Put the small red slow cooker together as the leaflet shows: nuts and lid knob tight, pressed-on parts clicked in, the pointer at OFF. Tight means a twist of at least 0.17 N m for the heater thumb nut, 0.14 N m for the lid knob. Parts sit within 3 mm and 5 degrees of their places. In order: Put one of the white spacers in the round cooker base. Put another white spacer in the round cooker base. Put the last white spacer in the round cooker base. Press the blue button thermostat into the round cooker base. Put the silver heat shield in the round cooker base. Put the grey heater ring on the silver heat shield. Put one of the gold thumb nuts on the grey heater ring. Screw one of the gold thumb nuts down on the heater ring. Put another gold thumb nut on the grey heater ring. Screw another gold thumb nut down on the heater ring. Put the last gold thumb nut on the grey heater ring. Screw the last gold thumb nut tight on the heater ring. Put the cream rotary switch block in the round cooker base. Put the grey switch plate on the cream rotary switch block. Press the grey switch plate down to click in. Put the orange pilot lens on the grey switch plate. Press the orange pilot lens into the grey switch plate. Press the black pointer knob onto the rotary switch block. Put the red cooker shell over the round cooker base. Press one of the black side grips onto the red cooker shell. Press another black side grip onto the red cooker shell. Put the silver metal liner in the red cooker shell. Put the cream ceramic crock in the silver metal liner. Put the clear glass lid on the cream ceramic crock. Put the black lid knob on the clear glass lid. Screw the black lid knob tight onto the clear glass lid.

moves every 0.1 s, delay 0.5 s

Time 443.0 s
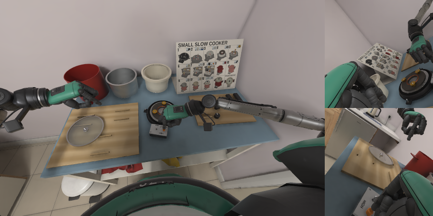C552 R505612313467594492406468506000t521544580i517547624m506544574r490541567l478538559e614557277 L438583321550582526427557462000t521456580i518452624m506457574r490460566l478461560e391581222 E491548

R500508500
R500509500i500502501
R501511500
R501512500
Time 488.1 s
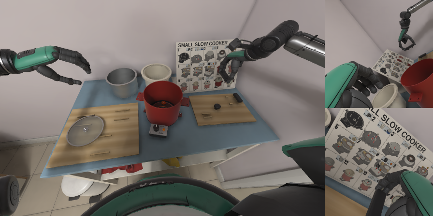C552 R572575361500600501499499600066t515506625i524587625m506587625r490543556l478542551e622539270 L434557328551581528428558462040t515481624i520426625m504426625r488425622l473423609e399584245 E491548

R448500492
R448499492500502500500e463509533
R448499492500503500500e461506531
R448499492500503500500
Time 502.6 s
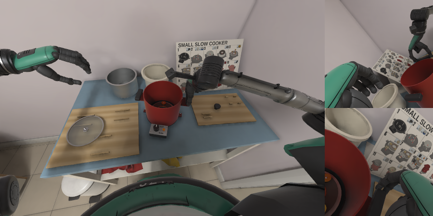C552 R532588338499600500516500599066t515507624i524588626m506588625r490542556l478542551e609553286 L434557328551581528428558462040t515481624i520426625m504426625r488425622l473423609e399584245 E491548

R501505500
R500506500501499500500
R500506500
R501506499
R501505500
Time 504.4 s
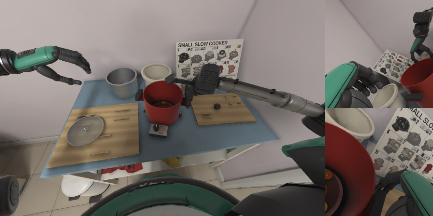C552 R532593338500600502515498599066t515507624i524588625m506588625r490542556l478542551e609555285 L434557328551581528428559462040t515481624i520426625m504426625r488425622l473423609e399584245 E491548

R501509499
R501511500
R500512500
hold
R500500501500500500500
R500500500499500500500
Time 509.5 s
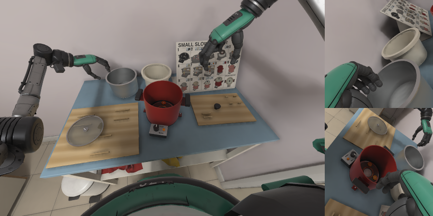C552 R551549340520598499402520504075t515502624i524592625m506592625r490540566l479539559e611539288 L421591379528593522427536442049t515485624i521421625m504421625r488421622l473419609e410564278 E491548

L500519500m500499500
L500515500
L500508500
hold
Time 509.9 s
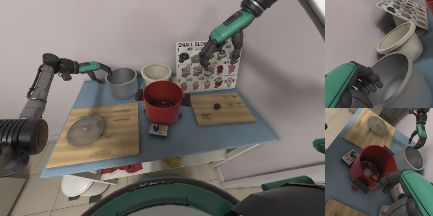C552 R551549340520598499402520504075t515502624i524592625m506592625r490540566l479539559e611539288 L421601379528593522427536442039t516478624i521425625m504424625r488422622l473420609e411566278 E491548

hold
Lt500498500i500502500m500503500r500503500l500503500
Lt500495500i500504500m500505500r500505500l500506500
Li500504500m500505500r500506500
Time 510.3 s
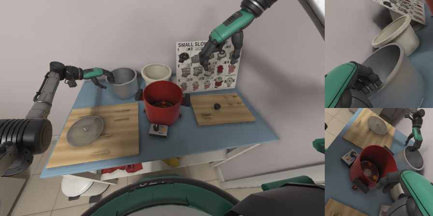C552 R551549340520598499402520504075t515502624i524592625m506592625r490540566l479539559e611539288 L421608379528593522427536442045t515483624i521423625m504423625r488422622l473420609e413567279 E491548

Li500504500m500505500r500506500l500505500
Lt500497500i500504500m500505500r500506500l499500500
Lt500497500i500504500m500505500r500506500
Lt500497500i500504500m500505500r500506500
Lt500497500i500504500m500505500r500506500
Lt500497500i500504500m500505500r500506500
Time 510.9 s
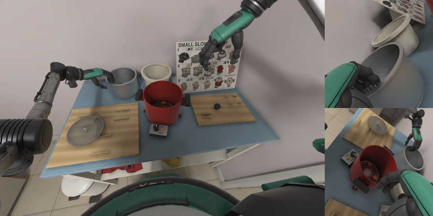C552 R551549340520598499402520504075t515502624i524592625m506592625r490540566l479539559e611539288 L421608379528593522427536442037t515479624i521427625m504428625r488428622l473425609e413567279 E491548

Lt500497500i500504500m500505500r500506500
Lt499497500i500504500m500505500r500501499
Lt499496500i500504500m500505500
Lt500496500i500504500m500505500r500500499
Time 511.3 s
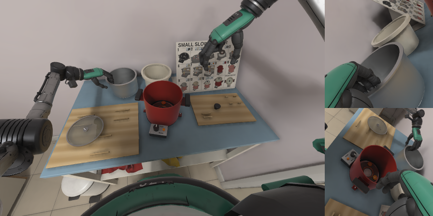C552 R551549340520598499402520504075t515502624i524592625m506592625r490540566l479539559e611539288 L421608379528593522426536442028t515476624i521432625m504434625r488435622l472425609e413567279 E491548

Lt500496500i500504500m500505500
Lt500496500i500504500m500505500
Lt500496500i500505500m500500499
Lt500496500i500505500m500500499
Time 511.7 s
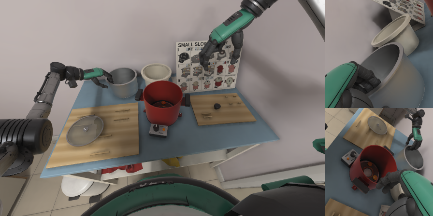C552 R551549340520598499402520504075t515502624i524592625m506592625r490540566l479539559e611539288 L421608379528593522426536442019t515472624i521437625m504440625r488439622l472425609e413567279 E491548

Lt500496500i500505500
Lt500497500i500505500
Lt500497500i500502500
Lt500497500i500500499
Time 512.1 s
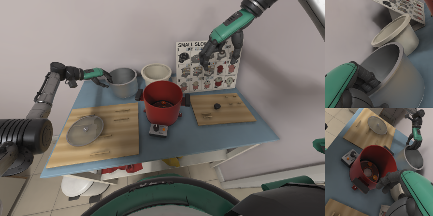C552 R551549340520598499402520504075t515502624i524592625m506592625r490540566l479539559e611539288 L421608379528593522426536442009t515467624i521442625m504445626r488438622l472425609e413567279 E491548

Lt500500499i500503499l500501500
Lt502483493i499513496m500505498r500502499l500502500
Lt504466482i498522490m501510495r500505498l500503500
Lt505462478i498525487m501511494l500503500
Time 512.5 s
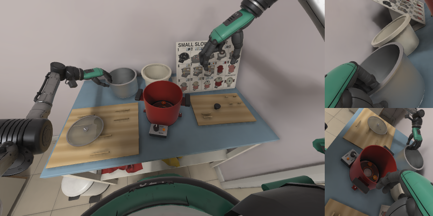C552 R551549340520598499402520504075t515502624i524592625m506592625r490540566l479539559e611539288 L421608379528593522427536442003t515463624i521446626m504444625r488439622l472425609e413567279 E491548

Lt506462478l500503500
Lt506462477i497524487
Lt507459473i497526485m500511494r501505499l500503500
Li497527485l500503500
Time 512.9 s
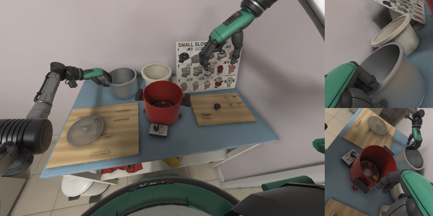C552 R551549340520598499402520504075t515502624i524592625m506592625r490540566l479539559e611539288 L421608379528593522427536442000t515461623i521448626m504446625r488439621l472426609e413567279 E491548

L500497500m501511494
L500490500r500505498l500503500
L500480500
R500499499 L500466499
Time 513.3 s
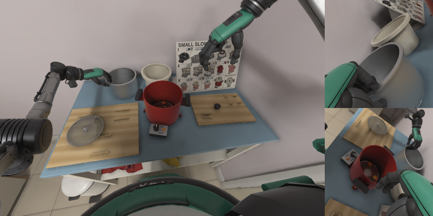C552 R551549340520598499402520504075t515502624i524592625m506592625r490540566l479539559e611539288 L421608379528594522426535442000t515459623i521448625m504446624r488440621l472428609e413567279 E491548

L500454499
L501448499
L501446498
L505447495
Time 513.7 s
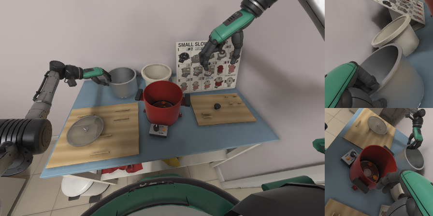C552 R551549340520598499402520504075t515502624i524592625m506592625r490540566l479539559e611539288 L421605379527594521426535442000t516459623i521448626m504447624r488442621l473431609e412566278 E491548

L511449491
L521457484500500500500e492502493
L530466477
L537478471499500500500i497528483l500502500
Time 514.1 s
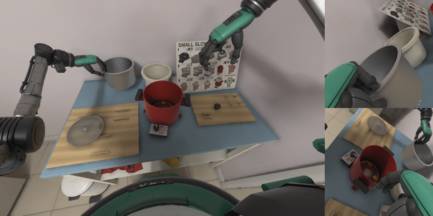C552 R551549340520598499402520504075t515502624i524592625m506592625r490540566l479539559e611539288 L421584379527594522426535442000t516459623i521448626m504447624r488442621l473431609e409563278 E491548

L540486469499500501500
L541491469
L541492469500500500500
L541492469499500501500
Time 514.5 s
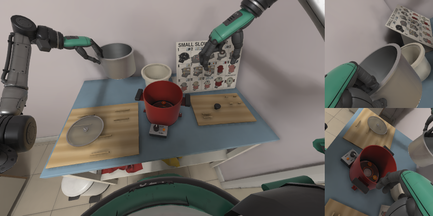C552 R551549340520598499402520504075t515502624i524592625m506592625r490540566l479539559e611539288 L430566373526594521426533442000t516459623i521448626m504447624r488442620l473431609e406563276 E491548

L542493469499501501500
L542493469499501501500
L541492468
L541492468499500500500
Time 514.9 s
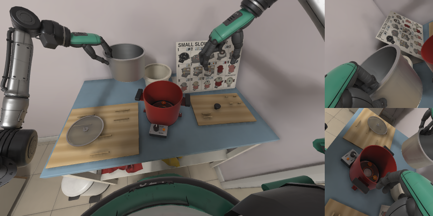C552 R551549340520598499402520504075t515502624i524592625m506592625r490540566l479539559e611539288 L447562359523595520425530441000t516459623i521447625m504447624r488443620l473432609e405570271 E491548

L541492469499500501500
L540492470
L537492472500500501500
L529494478
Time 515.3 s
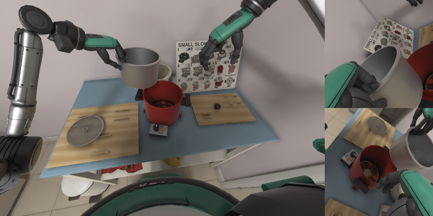C552 R551549340520598499402520504075t515502624i524592625m506592625r490540566l479539559e611539288 L465559346519597517424526440000t516459623i521447625m504447624r488443620l473432609e407574269 E491548

L519495485500500500500
L509497492
Lt505460475i497529484m501510495l499502500
hold
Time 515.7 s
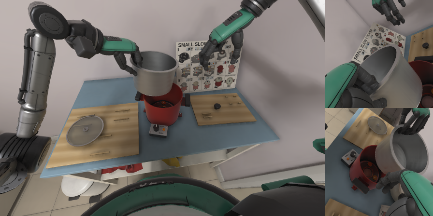C552 R551549340520598499402520504075t515502624i524592625m506592625r490540566l479539559e611539288 L482557333517597515424523439000t516459623i521447625m504447624r488443620l473432609e411574272 E491548

hold
hold
L501501499501501498500
L501503498
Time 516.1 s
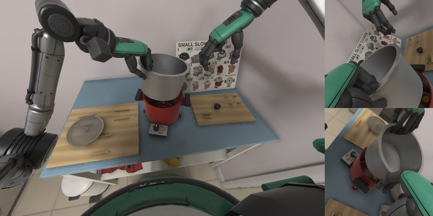C552 R551549340520598499402520504075t515502624i524592625m506592625r490540566l479539559e611539288 L487556329516598515424521439000t516459623i521447625m504447624r488443620l473432609e413574274 E491548

L501503498501500498500
L501503498501500498500
L502503498501500497500
L502504498
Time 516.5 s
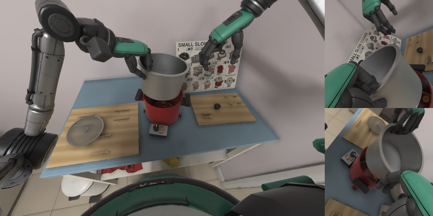C552 R551549340520598499402520504075t515502624i524592625m506592625r490540566l479539559e611539288 L487556329516598515423522440000t516459623i521447626m504447624r488443620l472433609e413574273 E491548

L501504498
L500504498l500502500
L500503499
L501502501
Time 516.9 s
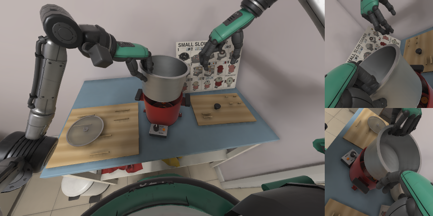C552 R551549340520598499402520504075t515502624i524592625m506592625r490540566l479539559e611539288 L488559328519597515424524440000t516459623i521447626m504447624r488443620l472433609e413576271 E491548

L502502502
L502502501502501498500
L501502500
L500502499503500497500
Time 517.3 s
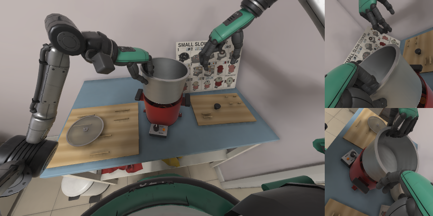C552 R551549340520598499402520504075t515502624i524592625m506592625r490540566l479539559e611539288 L488561328519597515424524440000t516459623i521447626m504447624r488443620l472434609e413578270 E491548

L499503498503500497500
L498504498503500497500
L498504498503500497500
L498504498503500497500
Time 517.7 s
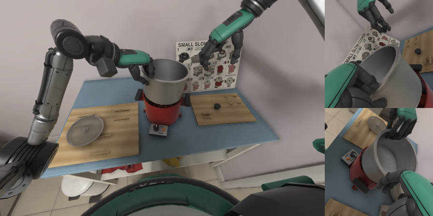C552 R551549340520598499402520504075t515502624i524592625m506592625r490540566l479539559e611539288 L489563329520597515424525441000t516459623i521447626m504447624r488443620l472434609e413579269 E491548

L498503498503500497500
L498503498503500497500
L498504498503500497500t504461475i497530483r501503500l499503499
L498504498503500497500
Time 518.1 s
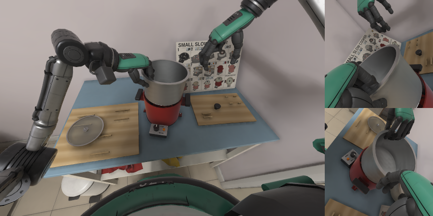C552 R551549340520598499402520504075t515502624i524592625m506592625r490540566l479539559e611539288 L488565328523596518425529441000t516459623i521447626m504447624r488443620l472434609e411581265 E491548

L498504498503500497500
L498504498503500497500r500504499l500502500
L498504498503500497500
L499504498
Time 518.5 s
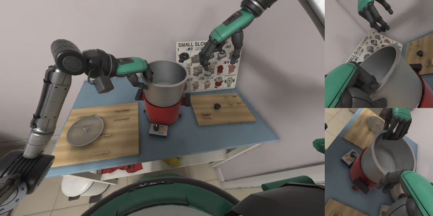C552 R551549340520598499402520504075t515502624i524592625m506592625r490540566l479539559e611539288 L487567328526594521425533442000t516459623i521448626m504448624r488443621l472434609e410584261 E491548

L499503498
L499502498
hold
hold
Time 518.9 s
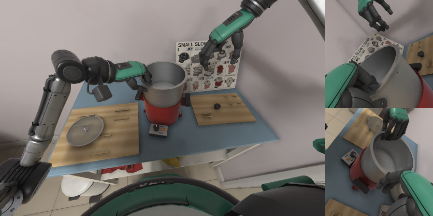C552 R551549340520598499402520504075t515502624i524592625m506592625r490540566l479539559e611539288 L487570327529593524426537443000t516459623i521448626m504448624r488444621l472435609e409586256 E491548

R490506500t500503500i500498500m500498500 L501507499
R479513500t500509500i500492500m500492500 L501516499500499499500
R468521500t500513500i500487500m500488500 L501520499500499500500
R461525501t500513500i500488500m500488500 L500520499e503507488
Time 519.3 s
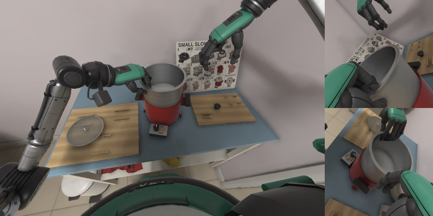C552 R551549340520598499402520504075t515502624i524592625m506592625r490540566l479539559e611539288 L486571326529593524427538443000t516459623i521448626m504448624r488444621l472435609e408587254 E491548

R458526501501501500500t500511500i500488500m500488500 L500519499500500500500e504507488
R461525500t500510500i500488500m500488500 L501515499e502504491
R470519500t500509500i500493500m500490500 L501507499
R479513500t500507500i500495500m500496500
